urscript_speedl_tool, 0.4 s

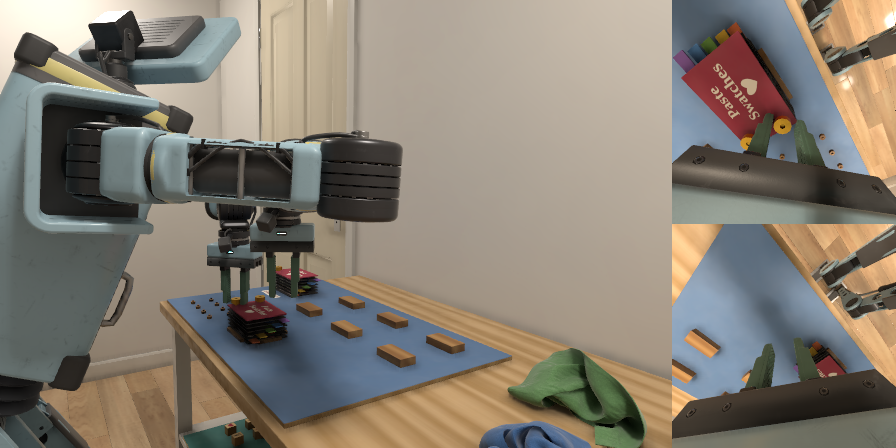R -94 216 843, 0 100 0, -100 0 -1, 28. L -221 282 1028, 0 100 0, -97 0 25, 31. Base. Camera 358, 0 11 99, 100 -1 0

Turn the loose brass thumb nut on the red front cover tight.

speedl(in_tool([0.000, 0.000, 0.000, 0.00, 0.00, 0.00]), a=5) # right
rq_move(190) # right
speedl(in_tool([0.000, -0.001, 0.000, 0.00, 0.00, -0.02]), a=5) # left
rq_move(255) # left
set_base([0.000, 0.000, 0.000])
